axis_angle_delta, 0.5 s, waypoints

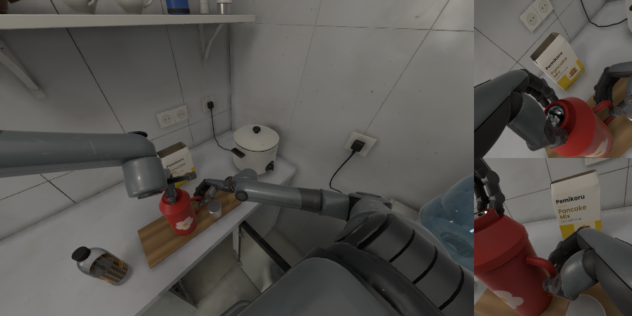R 511 -98 119, -10 78 -61, 99 12 -1, 14, tips 16 32 123, 25 62 125, 6 62 125, -14 62 121. L 503 -15 235, 0 0 -100, -100 6 0, 47, tips 16 -16 123, 26 -77 124, 6 -82 125, -15 -74 121. Base. Camera 120 -43 678, 64 -38 -67, -51 -86 0

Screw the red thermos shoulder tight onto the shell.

right position: 0.1 0.0 -0.1; rotation: -0.67 0.74 -0.06 0.1; gripper: 1.3; thumb: 0.0 0.1 0.0; index: 0.0 -0.1 0.0; middle: 0.0 0.0 0.0; ring: 0.0 0.0 0.0
left position: 0.0 0.1 -0.3; rotation: 0.00 0.00 -1.00 36.6; gripper: 3.2; thumb: 0.2 -1.9 -0.4; index: -0.1 1.1 -0.2; middle: 0.0 0.7 -0.1; ring: 0.0 0.0 0.0
base: 0.0 0.0 0.0
